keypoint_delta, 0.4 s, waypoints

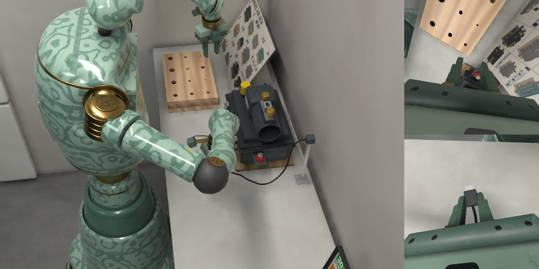R 10 1286 1065, -22 96 -17, -41 7 91, 22. L 25 1175 1571, 0 100 0, 89 0 46, 34. Base. Camera 1397, -1 72 70, 100 1 0

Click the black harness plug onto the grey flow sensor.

R508391500586507554609504514 L500500500 B500500500
